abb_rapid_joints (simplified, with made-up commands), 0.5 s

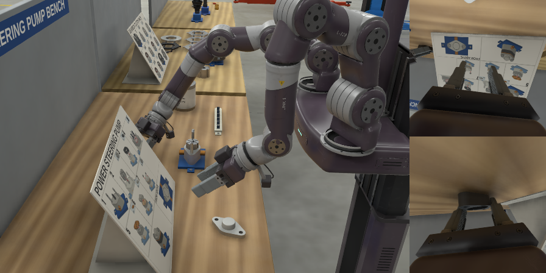R joints 5 74 11 64 -87 -40 42, 651 -101 24, 48 60 -64, -78 63 0, 55. L joints 25 10 48 124 -33 -51 -2, 415 245 149, 75 -13 -65, 17 99 0, 52. Torso joints 867. Base. Camera 392 1104 729, 2 -89 -46, -100 -3 2
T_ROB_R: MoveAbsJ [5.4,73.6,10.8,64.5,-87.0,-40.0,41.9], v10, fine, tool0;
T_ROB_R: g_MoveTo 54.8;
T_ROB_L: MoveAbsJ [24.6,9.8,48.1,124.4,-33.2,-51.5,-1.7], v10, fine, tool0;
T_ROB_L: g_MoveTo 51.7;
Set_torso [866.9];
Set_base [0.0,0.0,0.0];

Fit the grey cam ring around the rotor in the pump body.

T_ROB_R: MoveAbsJ [8.1,57.0,17.6,81.1,-86.8,-44.5,31.4], v200, fine, tool0;
T_ROB_R: g_MoveTo 44.8;
T_ROB_L: MoveAbsJ [24.7,9.8,48.1,124.5,-33.3,-51.5,-1.7], v10, fine, tool0;
Set_base [-0.1,0.0,0.0];
